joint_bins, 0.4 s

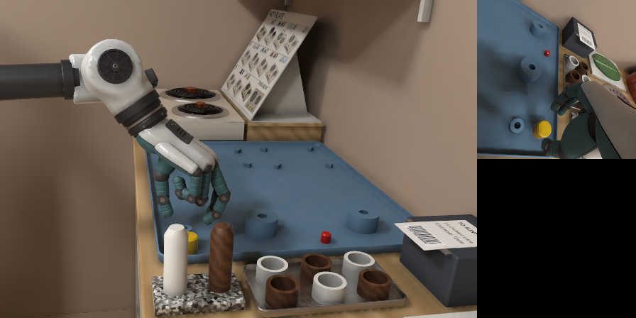R joints 11 54 75 34 -60 33, 448 -650 67, 0 1 -100, 77 -64 0, 44, tips 14 17 124, 24 76 125, 7 77 126, -10 40 66, -21 39 59. Torso joints 423. Base. Camera 136 -1229 369, 53 78 -32, 84 -54 6

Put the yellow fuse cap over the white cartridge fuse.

129 127 124 127 131 128 117 128 128 128 128 128 128 128 128 128 128 128 128 128 128 128 128 128 128 128
